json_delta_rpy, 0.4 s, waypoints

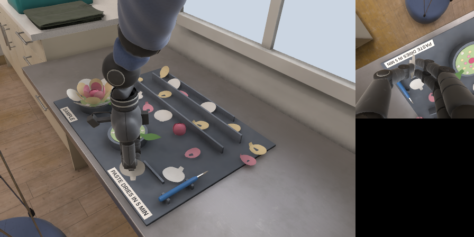R 267 -528 97, 2 1 -100, 77 64 2, 0, tips 0 -11 176, 15 9 178, -15 8 178. Base. Camera -132 -900 634, 69 41 -60, 53 -85 3

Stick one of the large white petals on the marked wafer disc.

{"arm": {"position": {"x": 113.6, "y": 76.1, "z": 4.1}, "rotation": {"roll": -9.0, "pitch": 21.3, "yaw": -14.0}, "thumb": {"thumb_x": 0.0, "thumb_y": 4.4, "thumb_z": -1.8}, "index": {"index_x": 0.0, "index_y": -2.9, "index_z": -1.0}, "middle": {"middle_x": 0.0, "middle_y": -3.5, "middle_z": -2.1}}, "base": {"forward": 0.0, "left": -0.1, "turn_left": 0.0}}
